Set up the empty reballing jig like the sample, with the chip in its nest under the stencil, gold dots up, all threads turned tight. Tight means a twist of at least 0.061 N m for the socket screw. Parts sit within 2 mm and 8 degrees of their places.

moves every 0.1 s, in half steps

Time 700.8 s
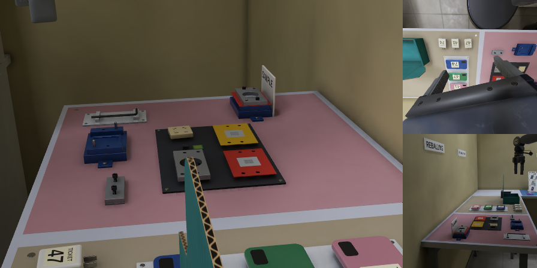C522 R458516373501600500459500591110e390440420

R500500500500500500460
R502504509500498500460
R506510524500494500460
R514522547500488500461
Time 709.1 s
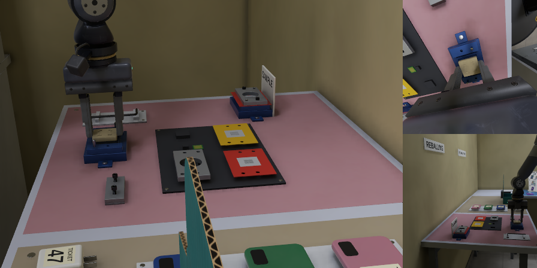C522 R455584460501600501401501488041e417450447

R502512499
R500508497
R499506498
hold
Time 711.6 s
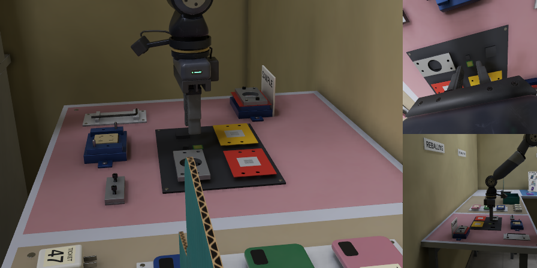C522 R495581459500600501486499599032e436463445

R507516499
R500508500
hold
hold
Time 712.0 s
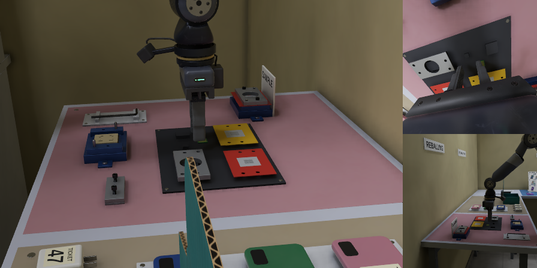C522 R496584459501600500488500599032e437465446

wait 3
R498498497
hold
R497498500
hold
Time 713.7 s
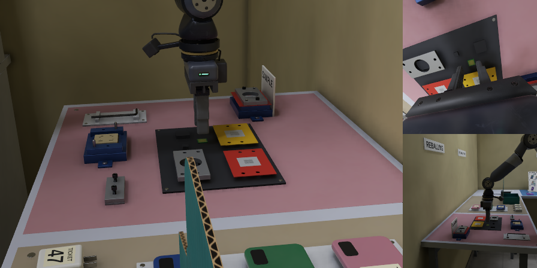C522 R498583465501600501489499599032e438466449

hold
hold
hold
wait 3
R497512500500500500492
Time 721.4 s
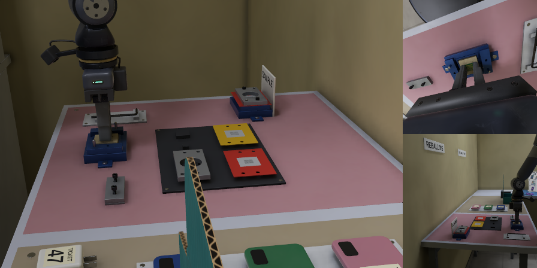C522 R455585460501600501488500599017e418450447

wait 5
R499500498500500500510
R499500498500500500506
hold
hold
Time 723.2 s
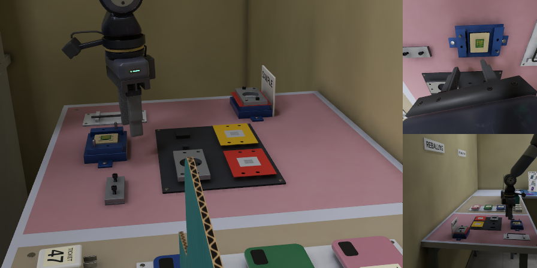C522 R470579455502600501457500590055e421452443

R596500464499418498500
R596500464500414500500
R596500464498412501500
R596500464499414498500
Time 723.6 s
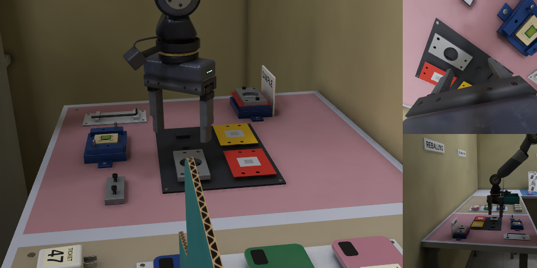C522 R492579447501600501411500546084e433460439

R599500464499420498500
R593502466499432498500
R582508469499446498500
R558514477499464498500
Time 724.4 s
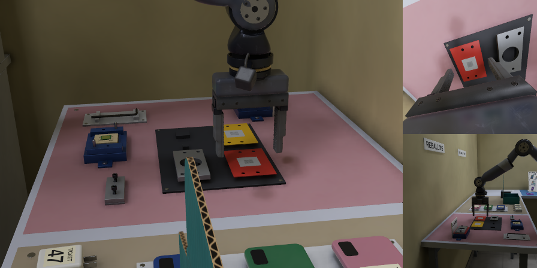C522 R516584438501600500401501488084e447475435

hold
hold
hold
R497496500
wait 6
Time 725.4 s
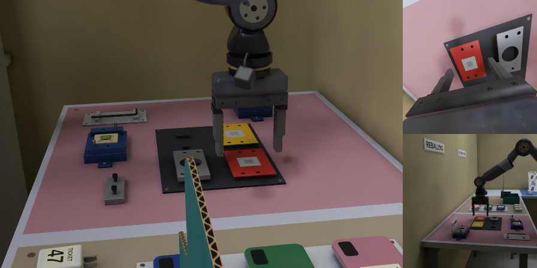C522 R516583438501600500401501488084e447475435

R497510500502500499493
R497520500
R497524500
R500518500
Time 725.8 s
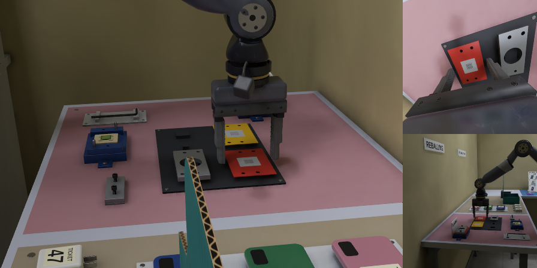C522 R516587438502600501401502488077e449476435

R500508500
hold
hold
R497498500500502500487
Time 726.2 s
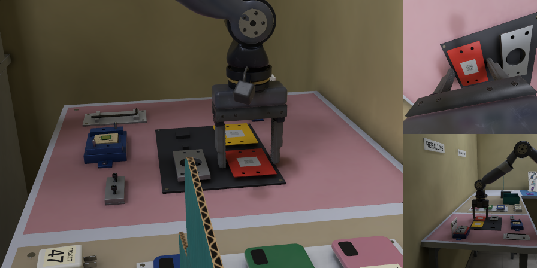C522 R516588438502600501401502488077e449477435

hold
R497498500500500500500
hold
hold
hold
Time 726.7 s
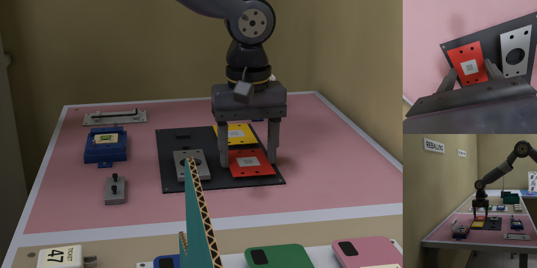C522 R516588438502600501401502489068e449477435

R499484498
R499470498
R497458500
R492454503
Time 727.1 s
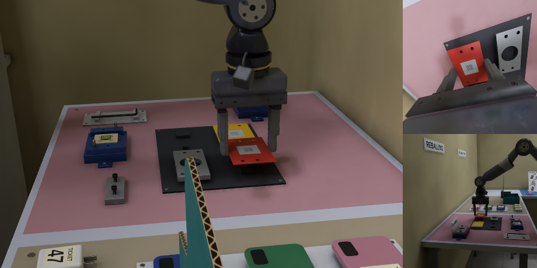C522 R516582438502600501401502489067e447474435

R466464511
R440480521
R418490528
R406496532
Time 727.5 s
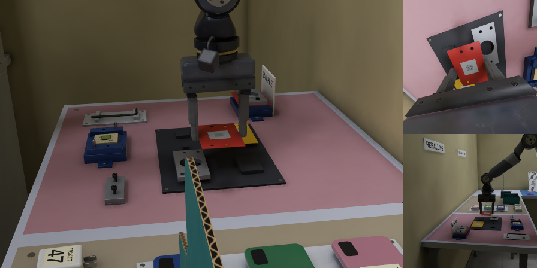C522 R502578444502600501401502489067e439465437

R400498534
R399498536
R400498534
R400500534
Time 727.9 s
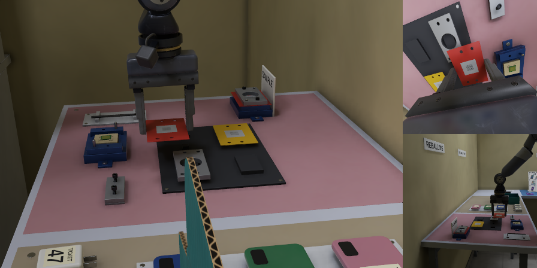C522 R480578451502600501401502489067e427455441

R402498533
R400498534
R410498531
R422500527
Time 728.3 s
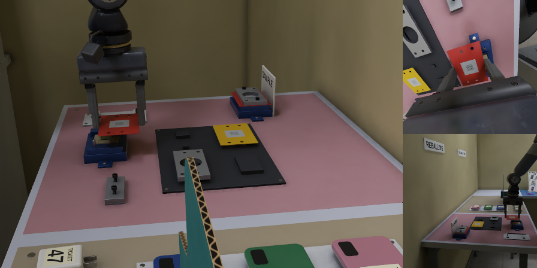C522 R460578459502600501401502489067e416449444

R449508516
R475514507
R491510502
hold
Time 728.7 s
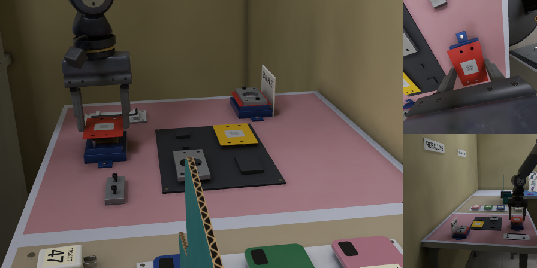C522 R454580460502600501401502489067e414448446

R500500500
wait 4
R502500499
hold
hold
hold
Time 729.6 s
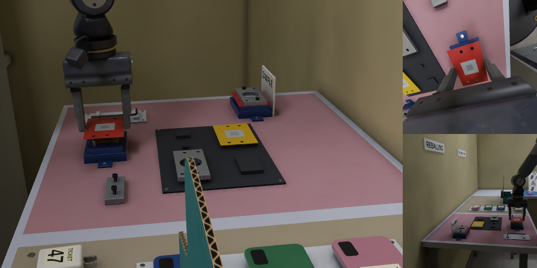C522 R455580460502600501401502489067e414448446

R499506498
R499510498
R499514498
R500514500
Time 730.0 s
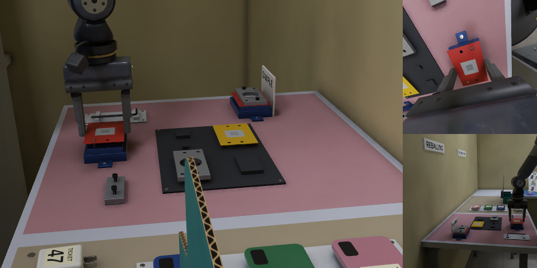C522 R455583460502600501401502489067e416449446

R500514500
R499514498
R499508498
hold
hold
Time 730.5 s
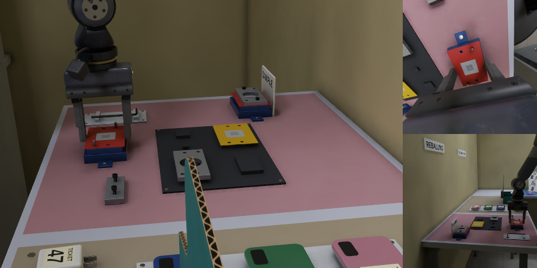C522 R455585460502600501401502489068e418451447

R499502498500500500510
R499502498500500500508
hold
hold
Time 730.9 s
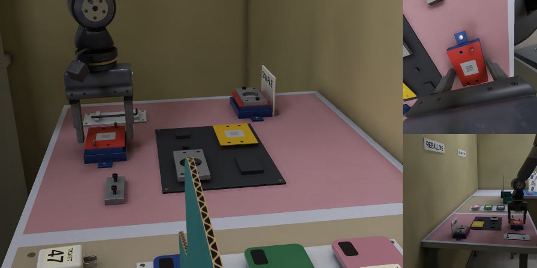C522 R455586460502600501401502489076e419451447

R500492500
R500478500
R508470494500500500491
R525470483
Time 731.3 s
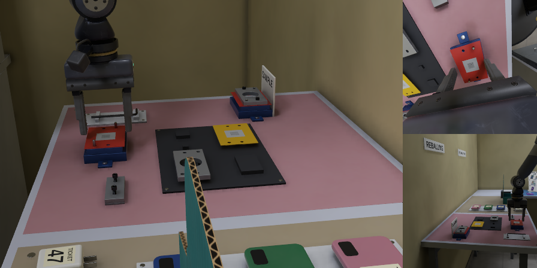C522 R456581459502600501401502489067e416449446

R547478469
R564490455
R576498448
R580500446
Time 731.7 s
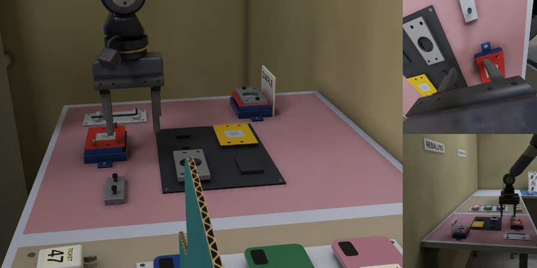C522 R471579450501600501401501489067e420451441

R581500445
R580500446
R573502451
R564506458
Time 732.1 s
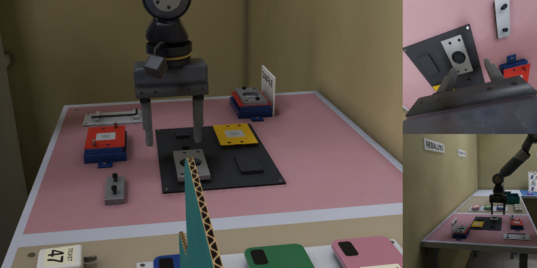C522 R488579439501600501401501489067e430457435

R545512470
R522516486
R506514495
hold
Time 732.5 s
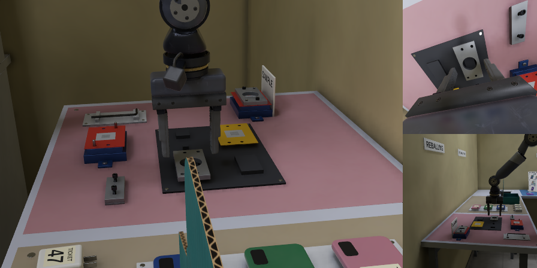C522 R493582436501600501401502489067e435461433

R499500498
hold
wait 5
R500512500500500500493
R500522500
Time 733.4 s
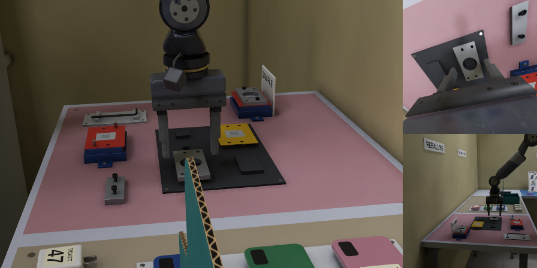C522 R493583436502600501401502489063e436462433

R500524500
R499520498
hold
R497502500
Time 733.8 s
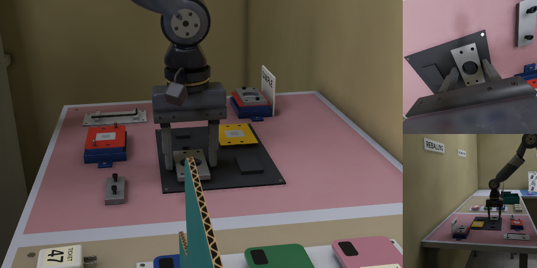C522 R493588435502600501401502489060e438464433

R498500501500500500485
hold
R499498498
R499498498
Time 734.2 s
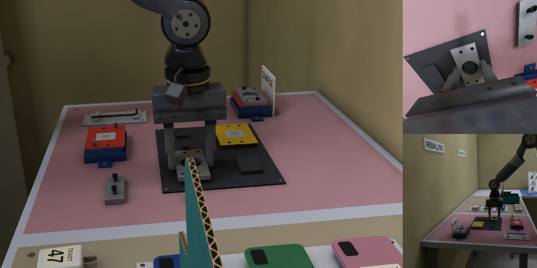C522 R493588436501600501401501489050e438464433

hold
R500498500500500500494
hold
hold
hold
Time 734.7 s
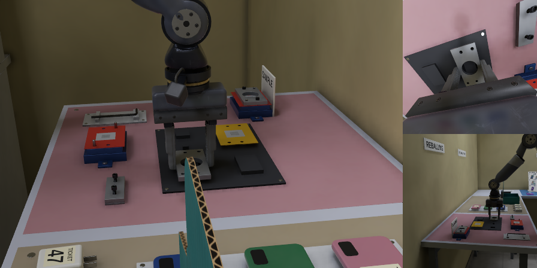C522 R493588436501600501401501489049e438464433

R497484500
R497470500
R494460502
R486458508
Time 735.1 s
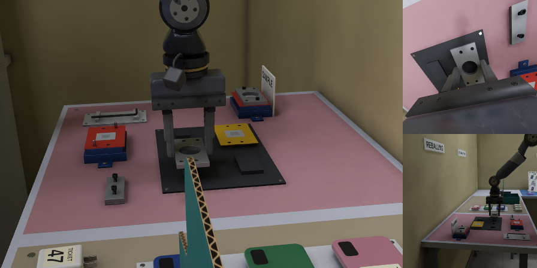C522 R492581436501600501401502489049e435461433

R460470523
R435488540
R421496551
R413498555
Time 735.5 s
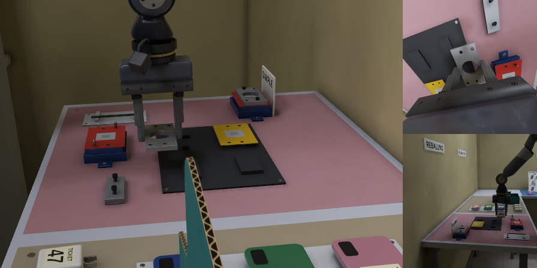C522 R478579445502600500401502489049e426454437

R412498556
R413498555
R420498550
R432500543
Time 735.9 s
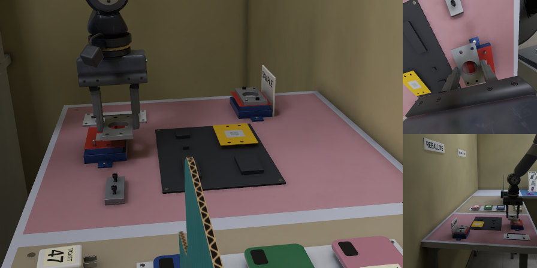C522 R460579457502600500401502489049e417449443

R454502528
R474504515
R489504506
hold
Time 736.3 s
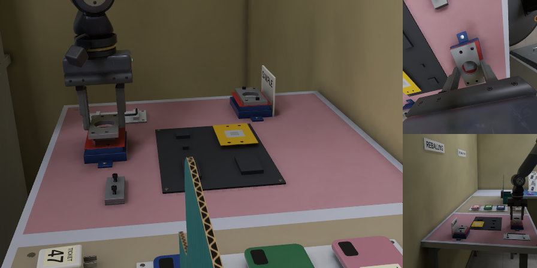C522 R455580460501600501401501489049e414448446

hold
hold
R500502500
R498508501
R498512501
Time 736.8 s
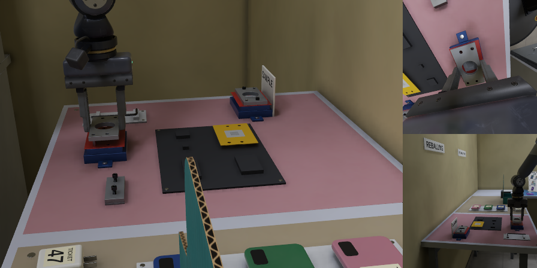C522 R455581460501600501401501489049e415448446

R499512498
R499512498
R500512500
R500508500
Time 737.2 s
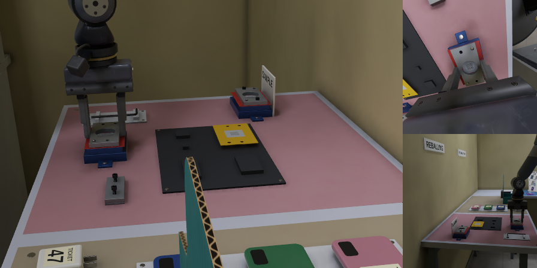C522 R455584460501600501401501489050e417450447

hold
hold
R499500498500498500510
R499500498500498500508
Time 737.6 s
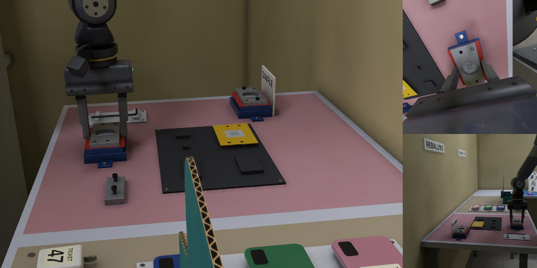C522 R455584460501600501401501488059e418450447

R499500498500500500500
hold
R499492498
R500480497
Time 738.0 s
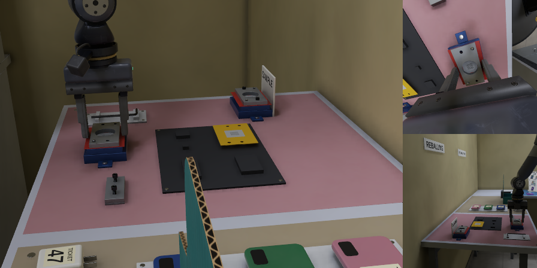C522 R455583460501600501401501488057e417450447

R504474482500496500465
R511480456500490500500
R516488432500482500500
R521494416500474500500
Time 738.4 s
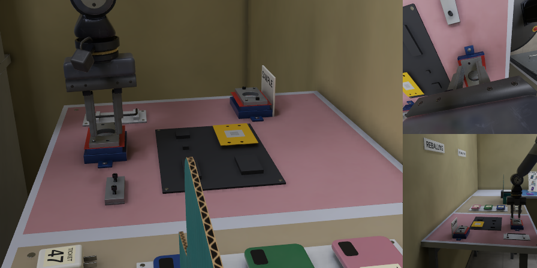C522 R457579451501600501402501481031e415448441

R521498410500468500500
R523500406500466500500
R521502416499472498500
R518508425499478498500
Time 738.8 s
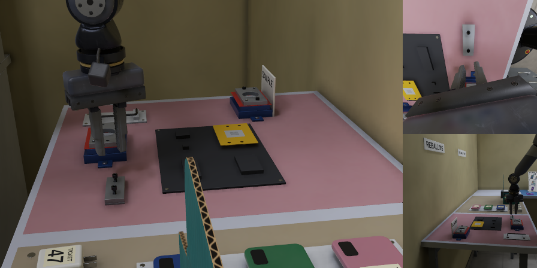C522 R463579430501600501410502457022e417448431

R512514447498486501500
R505520474498494501500
R501516492
hold
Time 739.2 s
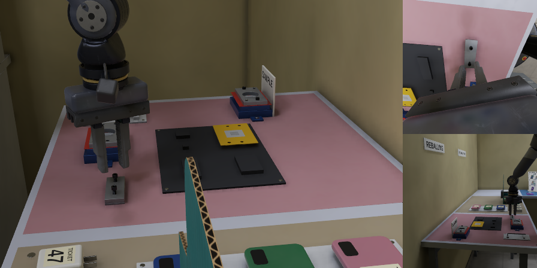C522 R464583424501600501412501453022e421451427

hold
R498500501
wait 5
R502506499500500500495
R502514499
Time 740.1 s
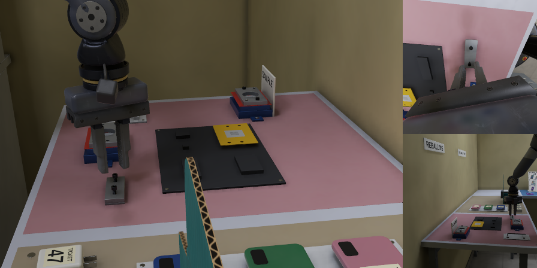C522 R464584424501600500412501453021e422451428

R500516497
R500514497
hold
hold
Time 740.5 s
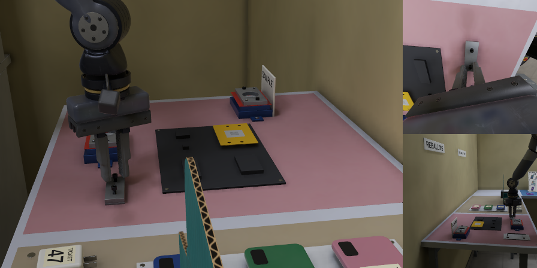C522 R464587424501600500412501453017e425453427

R498500501500500500483
hold
hold
hold
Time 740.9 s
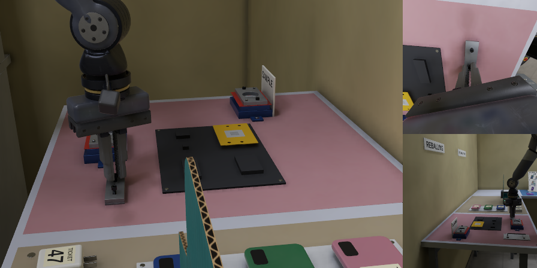C522 R464587424501600500412501453008e425453427

hold
hold
R499484498500494500500
R499470498500484500500
R500460500500476500500
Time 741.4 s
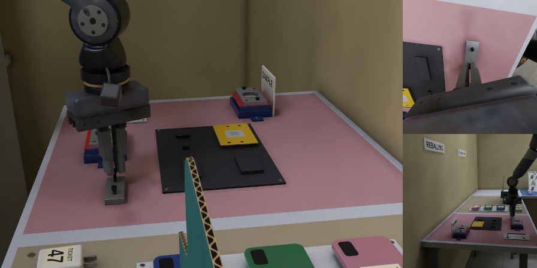C522 R464583424501600500415501448007e422451427

R500456503500468500500
R495460514500454500500
R492468532500440500500
R485482562500422500500
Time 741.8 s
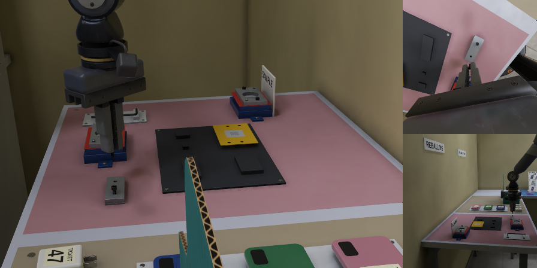C522 R463575428501600500437501422007e415447430

R479494584500412500500
R478498586502418499500
R481500573502438499500
R486500554500460500500
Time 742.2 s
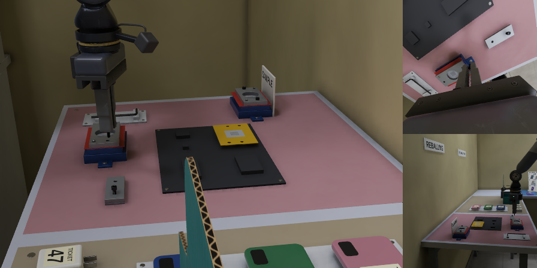C522 R459574445501600500491500400007e411446438

R490500533500478500500
R495500514
hold
hold
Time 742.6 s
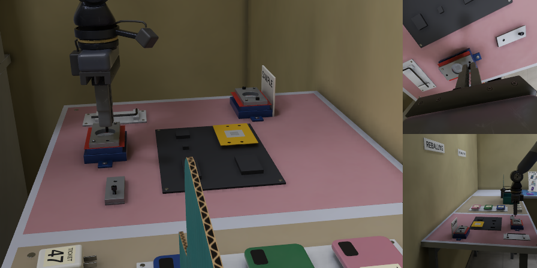C522 R458574450501600500501500400007e411446440

hold
hold
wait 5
R500508500
R498516501501500502500
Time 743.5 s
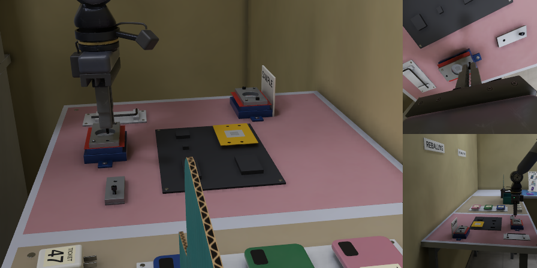C522 R458576450501600500501500400007e412446440

R498518501
R500516500
R500514500
R499514498
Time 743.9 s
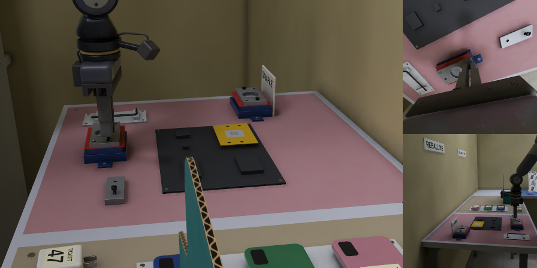C522 R458579450501600501501501400007e415448441

R499514498
R499512498
R500506500
hold
hold
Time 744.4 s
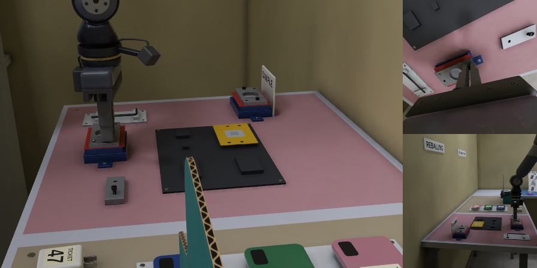C522 R458581450501600501501501400007e417449441

R499502498500550500500
R499502498500600500500
R499502498500616500500
R499502498500616500500
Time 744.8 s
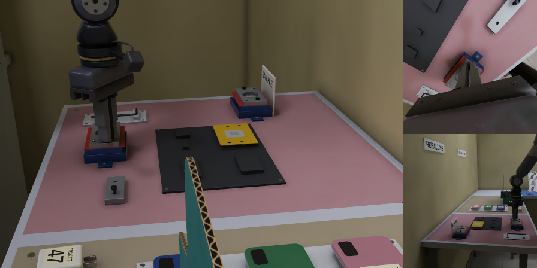C522 R458581450501600501445501416007e417449441

R497502500500618500500
R497502500500618500500
R497502500500620500500
R497502500501620502500
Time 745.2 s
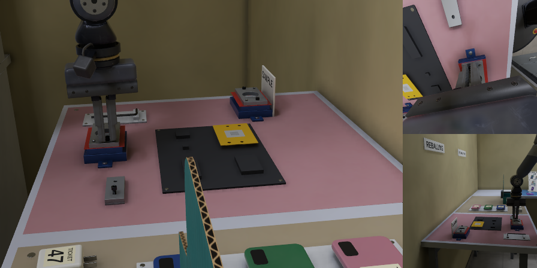C522 R458581450501600500401501490007e417449441

R497502500503620500500
R497502500500620500500
R497502500500618500500
R498502501501620502500
